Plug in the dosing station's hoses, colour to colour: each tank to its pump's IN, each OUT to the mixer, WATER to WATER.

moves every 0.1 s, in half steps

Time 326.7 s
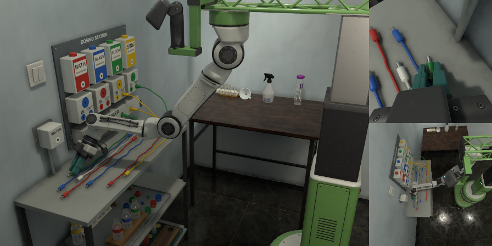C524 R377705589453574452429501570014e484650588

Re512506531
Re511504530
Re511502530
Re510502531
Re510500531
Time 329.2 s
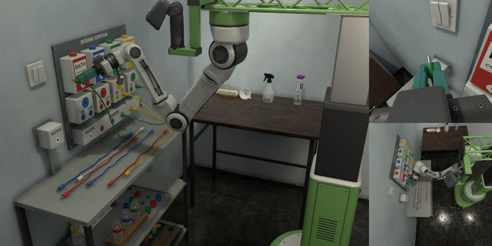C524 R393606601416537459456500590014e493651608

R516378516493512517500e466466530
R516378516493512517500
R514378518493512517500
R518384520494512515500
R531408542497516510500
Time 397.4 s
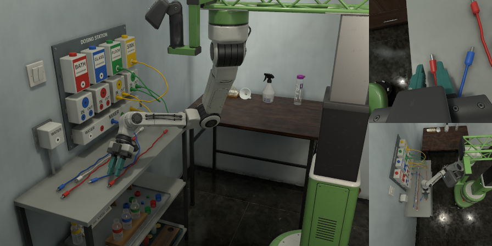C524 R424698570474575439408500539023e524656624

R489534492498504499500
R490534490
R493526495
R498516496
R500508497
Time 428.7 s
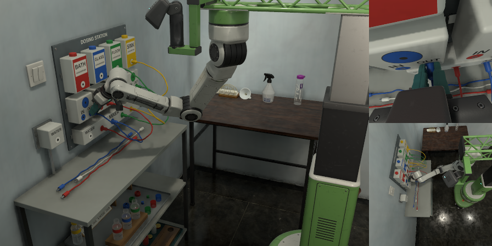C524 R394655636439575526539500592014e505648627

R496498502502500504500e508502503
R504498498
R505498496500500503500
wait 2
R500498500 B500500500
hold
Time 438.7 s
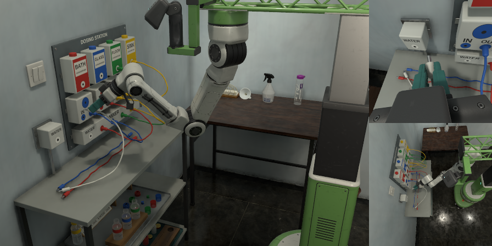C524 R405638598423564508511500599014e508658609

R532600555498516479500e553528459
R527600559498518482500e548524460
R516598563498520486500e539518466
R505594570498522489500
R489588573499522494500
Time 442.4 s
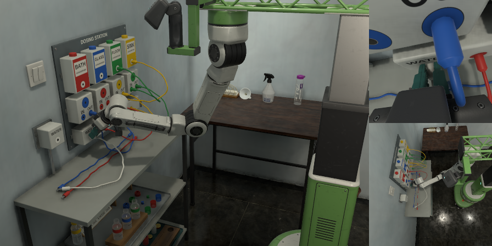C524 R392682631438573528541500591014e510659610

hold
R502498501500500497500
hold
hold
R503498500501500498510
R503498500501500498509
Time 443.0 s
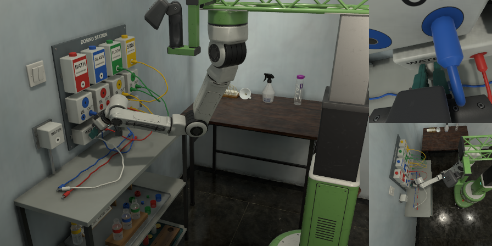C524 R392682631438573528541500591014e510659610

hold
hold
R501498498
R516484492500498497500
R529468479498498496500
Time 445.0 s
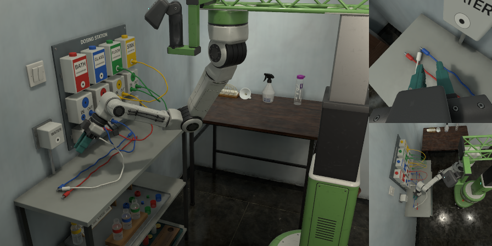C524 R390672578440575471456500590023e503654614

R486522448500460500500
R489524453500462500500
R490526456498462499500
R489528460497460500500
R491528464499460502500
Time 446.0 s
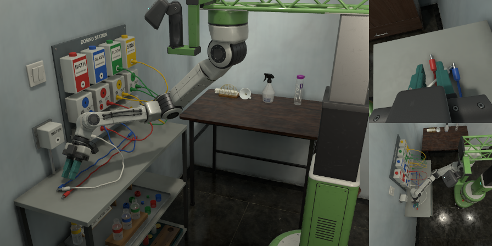C524 R384693554474574439408501540023e481640615

R495538487500496500500
R499520494
hold
hold
hold
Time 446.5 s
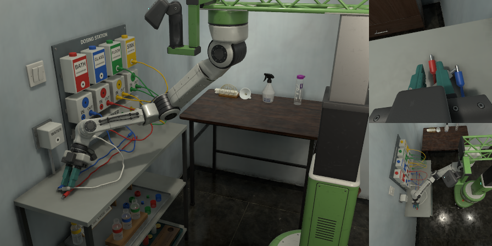C524 R383698552475574438408501538023e479640612

R494512488
R486524478500500503500
R488524482
R497516493
R508508496e504502505
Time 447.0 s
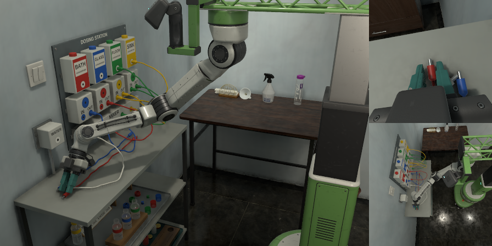C524 R381703549474574438408499538023e477640608

R517504493
R515500496
hold
R502506504
R503512507
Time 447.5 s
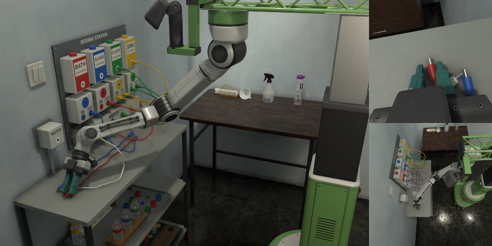C524 R384704549474574438408499538023e479641609

R502512504
hold
hold
hold
R500500500500500500477
hold
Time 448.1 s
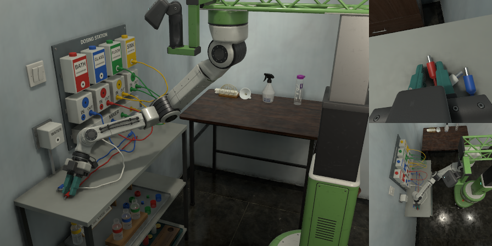C524 R384706549474574438408499538022e479641609

hold
hold
hold
hold
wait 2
R502476501
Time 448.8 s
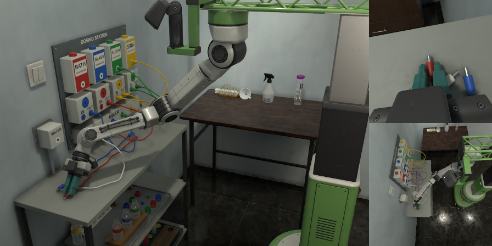C524 R384705549474574438408500538014e479641609

R500448503498502499500
R498418506496506502500
R497400510492510504500
R496388517488516506500e524502535
R493386520485520507500e526504533
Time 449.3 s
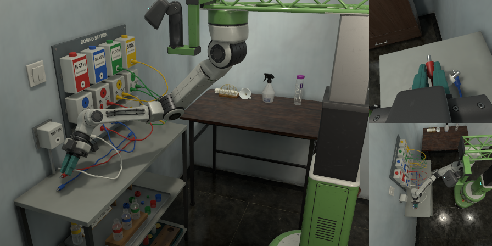C524 R383681552465569437412499547014e484642616

R495386521485520507500
R498386520484520508500
R500384520483522510500
R500384520486522510500
R502384518487522511500
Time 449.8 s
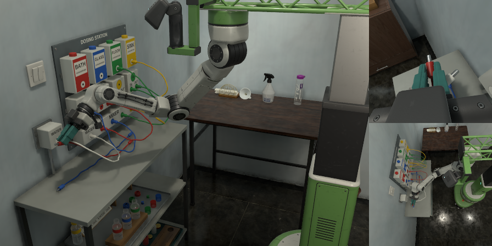C524 R383650558448557437423500564014e490644620

R503384520486522512500e507500510
R503384520486522512500e505496511
R502384521488520514500
R503386520488520514500
R505386521488522514500
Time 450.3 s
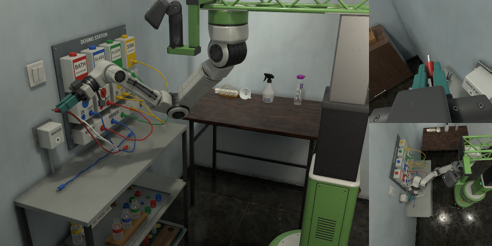C524 R384619563430543443437500578014e491643622

R505384521491522513500
R504384522491522513500
R504384522491522516500e471472509
R504384522491522516500
R504382522491522516500
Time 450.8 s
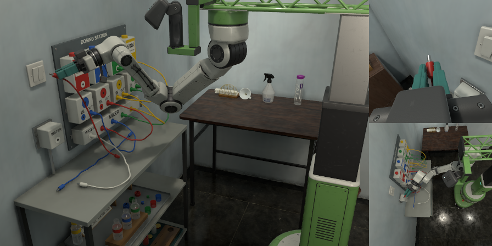C524 R385591569416530455453500588014e484637624

R505384523491522516500
R510390531494524515500
R517406542497526510500
R530468558501526498500e497482518
R541532573503526485500e528512523
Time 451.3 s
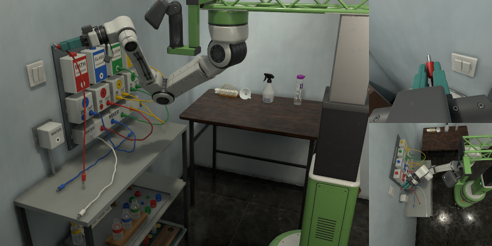C524 R390569581405522477476500597014e476628626

R545572579505522479500e546534518
R544586573505520476500e550540513
R543590570504518473500
R545588571503518472500
R546588570501518474500
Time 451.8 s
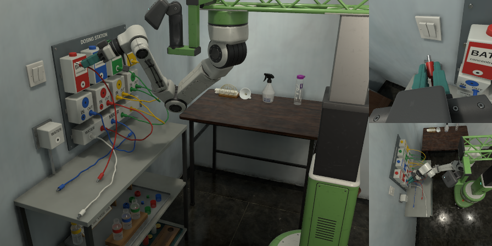C524 R402592601410543494494500600014e490638629

R544588569501518474500
R544586569501518474500
R546586570500518476500
R547588568499518474500e554534489
R546588570499518474500e551530487
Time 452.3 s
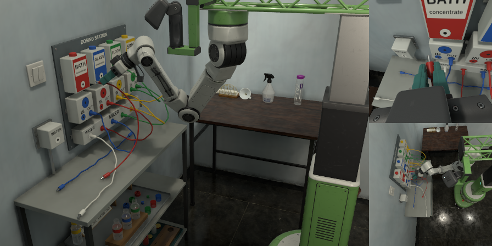C524 R414616619422562508510500599014e504649626

R541586571497520476500e547528482
R533586570498520479500e543528477
R523586575497522483500e537526475
R508586579496524488500e532522476
R489582578497524493500e521516481
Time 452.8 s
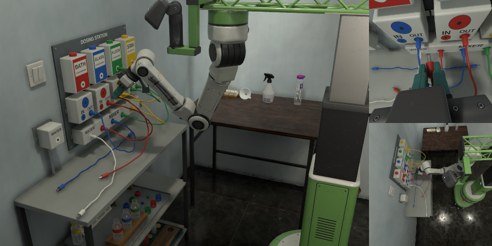C524 R420639639436574520530500596014e515656620

R472578574500522497500e512510486
R460568560500516500500e501502496
R455556546502510501500e495496504
R459538530502506501500
R470522515
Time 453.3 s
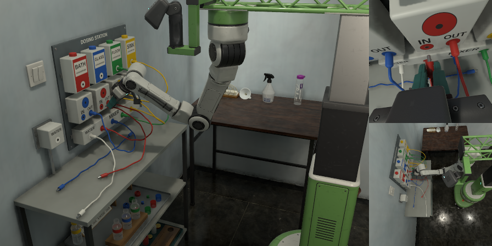C524 R410654652439575527540500592014e516656619

R484508506
hold
hold
hold
hold
hold
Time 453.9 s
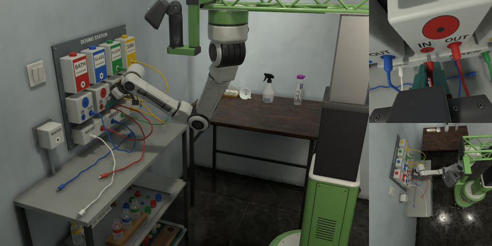C524 R409655653439574527540500592014e515656620

R492500501
R486500502
R485500504
R487500505498500499500
R485500507
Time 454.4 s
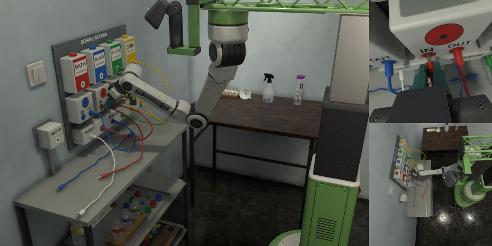C524 R406655654439575526540500592014e513655622

R484498508500500500500
R480498508502500501500
R475498511502500504500
R472498512503500507500
R467498516
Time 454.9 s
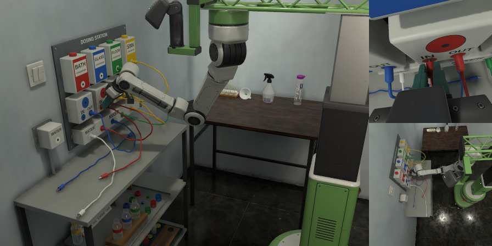C524 R403655655440576526540500592014e510652624

R465496514505500511500
R468496514
R468496514
hold
hold
R472498512
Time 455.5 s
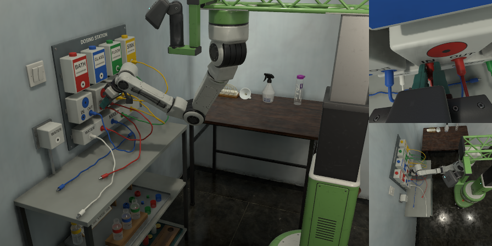C524 R402655655440576526540500592014e510652625

R479498509
R487498505503500507500
R496498502
R504500498502500504500
R505500496
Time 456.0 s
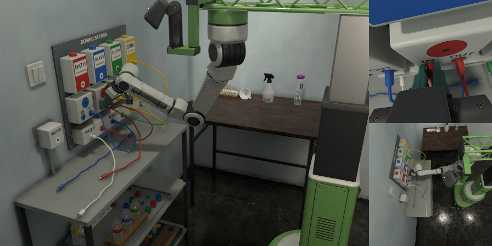C524 R402655655438574527540500592014e510653623

R505500496500500500500
hold
hold
R501498498500500500500 B500500500
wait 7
R500498500
hold
hold
hold
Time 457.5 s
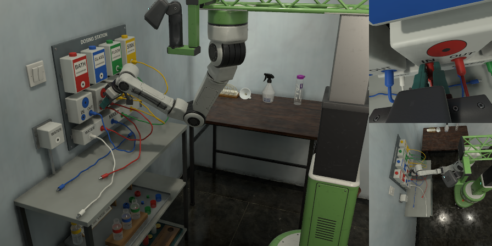C524 R402655655438574527540500592014e510653623

R500500500500500500510
R500500500500500500509
hold
hold
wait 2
R503496500500500500512
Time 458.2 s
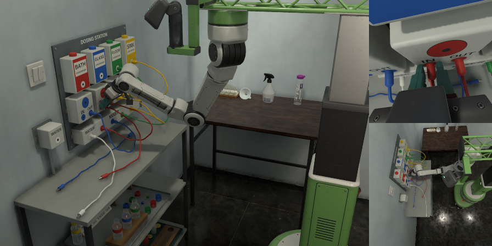C524 R402655655438574527540500592023e510653623

R516486492500500497500
R533470482498500496500
R537454458498496499500
R531444436500494500500
R517446414500490500500
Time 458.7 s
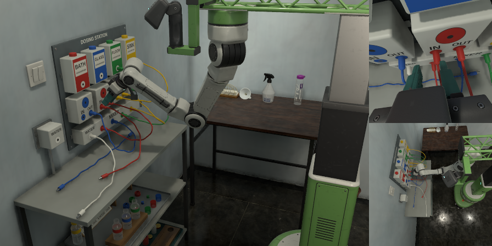C524 R409646647438575525538500593035e511654621

R504454402498486499500
R491474393498480499500e480496493
R480492390500474500500
R472514394500472500500
R467532395500470500500
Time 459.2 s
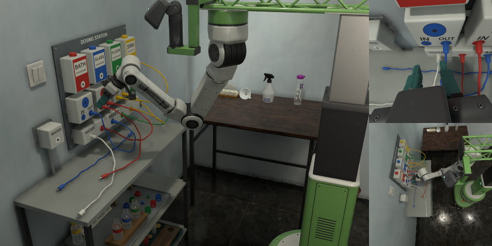C524 R407641622435575514522500598035e506654618

R463544400500468500500
R462548404500466500500e497506483
R461550406499466502500e494504488
R463552407499466502500e491502489
R461556411497466500500
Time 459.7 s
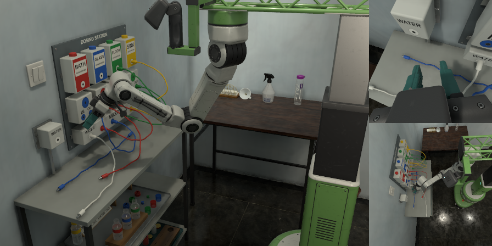C524 R396654594434575492489500599035e504656613

R460560418500464500500
R459564427500462500500
R460566435499462502500
R459566447499462502500
R461568455499462502500
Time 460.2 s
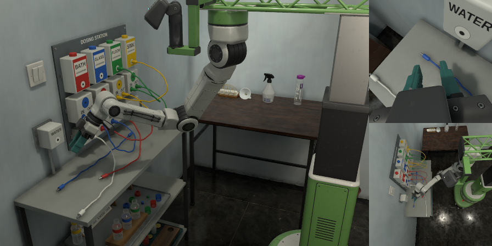C524 R386670576440575472459501591035e498653612

R460574459500462500500
R462580463500466500500e453468508
R466578471499474502500e458472500
R473574479499484502500e465482490
R482558484500492500500
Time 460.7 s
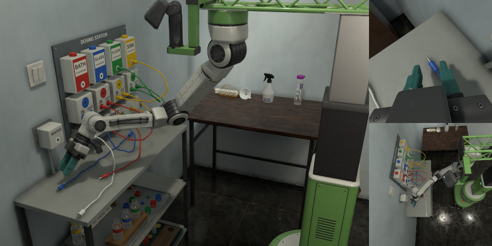C524 R376693565451575455434501575035e488646612

R489538492
R495518497
hold
hold
R494516498500492500497
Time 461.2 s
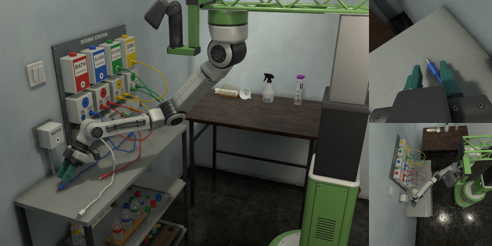C524 R374698564451575455433501574035e486646611

R488534499500488503497
R488534499500492503500
R495524497
R498514496
R498508499
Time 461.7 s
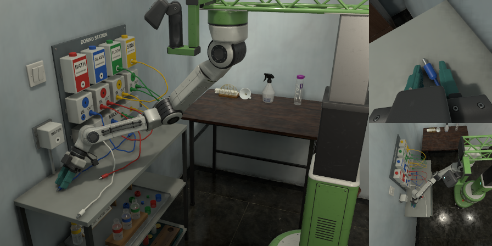C524 R372705563453574452429500570032e482644609

R498502499
hold
hold
R500498500500500500468
hold
hold
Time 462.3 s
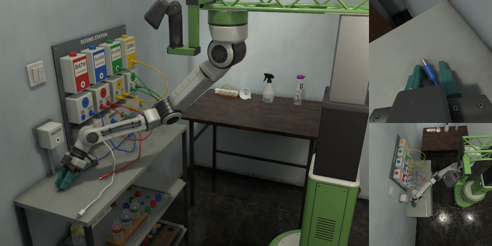C524 R372705563453574452429500570027e481644608

hold
hold
hold
hold
hold
R513480502
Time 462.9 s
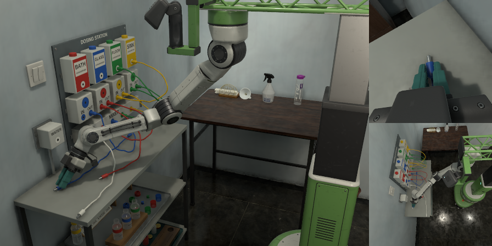C524 R372705563453574452429500570014e481643608

R522456503
R523426502495504504500
R518406496493506507500
R510392490490508510500e526510516
R500386486489510512500e514504512
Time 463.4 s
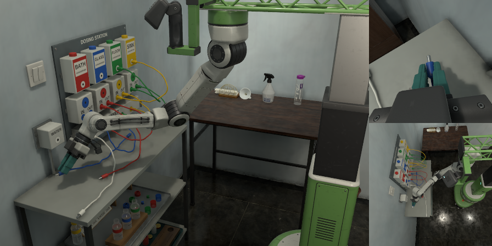C524 R376685562447570451432500573014e490648613

R497386483489512512500e508502506
R497386483489512512500
R496386485488512514500
R496386488490512515500
R498386486491512513500
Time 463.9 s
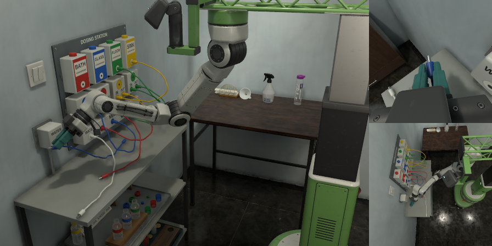C524 R376655558434558451440500580014e491648613

R498386486491512513500
R496384485490512515500e479486502
R498386486490512515500
R496384488491512516500
R498386486492512514500
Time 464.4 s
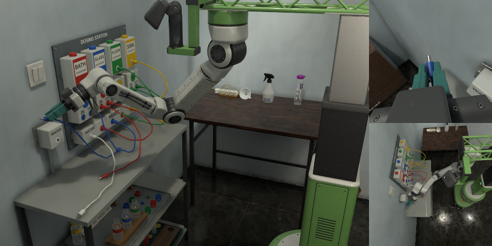C524 R375627555424546455449500586014e485644613

R498386486492512514500
R499384487491512516500
R499384487493512517500e459462495
R499386487494512515500e456456496
R499386487494512515500e453454491
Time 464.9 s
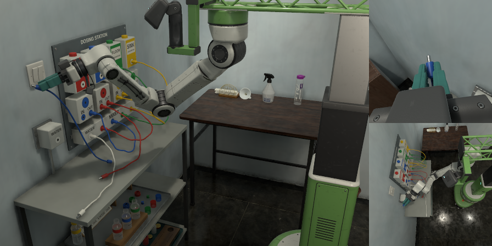C524 R374593552413530462460500592014e474635611

R499384487494512515500e453452486
R501384491494514515500e453448484
R507396500495516514500e459450485
R522456528500520500500
R537520556502522487500
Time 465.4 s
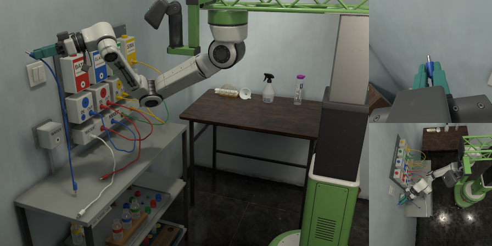C524 R375568551406519472471500596014e463624608

R544566569505522479500
R543584567506520475500
R543592567504520473500
R543592567504518473500e544542514
R544592566501518474500e546542515
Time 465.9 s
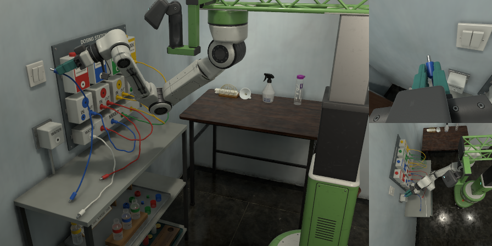C524 R388589570409541492492500600014e473634611

R544590566501518474500
R545590564501518474500
R547590565500518473500
R546590567500520473500
R544588566499520474500
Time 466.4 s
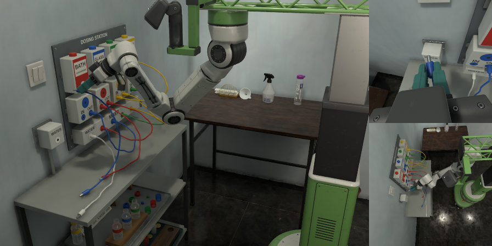C524 R400613588421561507509500600014e487646612

R538588567497520476500
R530588568495520479500e554532497
R518588572497522483500
R505586575498522489500
R487582574499522494500
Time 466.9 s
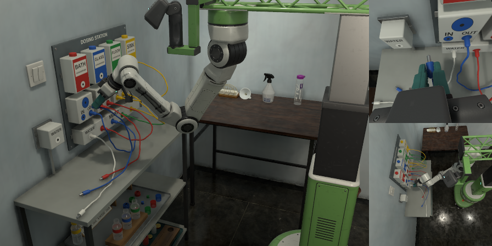C524 R406637606435574518527500596014e501655610

R473576572500522497500
R463566559500516500500
R456556545500510500500
R460538528
R471522516
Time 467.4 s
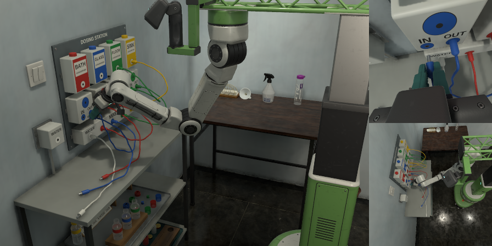C524 R397654621439575526539500592014e503656609

R485508507
hold
hold
hold
hold
R493498500500504500500
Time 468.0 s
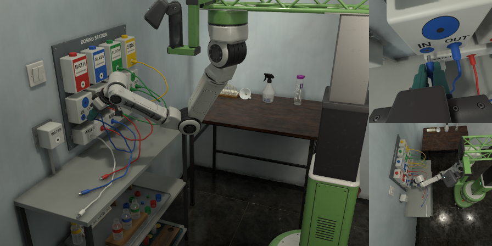C524 R395655621439575526539500592014e503656610

R487498501502506501500
R485498504e489490512
R487498505
R485498507
R484498506
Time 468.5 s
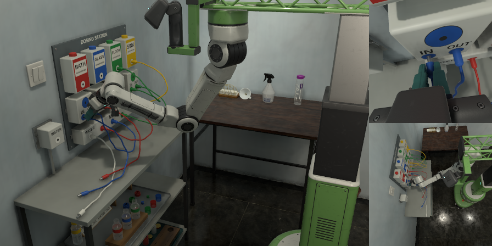C524 R392655622439574528542500591014e500654612

R479498509
R476498510501500506500
R475498511
R468498514501500508500
R471496514
